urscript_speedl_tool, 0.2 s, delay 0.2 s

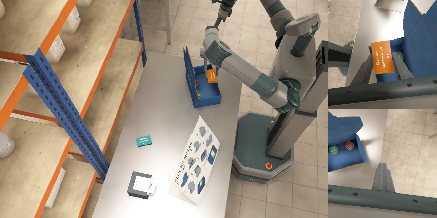R 259 1304 1371, -25 97 6, 24 0 97, 0. L 222 1409 1084, 3 89 -46, -100 1 -5, 53. Base. Camera 1626, -4 86 51, 100 5 0

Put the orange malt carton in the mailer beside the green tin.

speedl(in_tool([0.000, 0.000, 0.000, 0.00, 0.00, 0.00]), a=5) # right
rq_move(255) # right
speedl(in_tool([-0.013, 0.001, 0.023, 0.04, 0.00, -0.05]), a=5) # left
rq_move(168) # left
set_base([0.000, 0.000, 0.00])
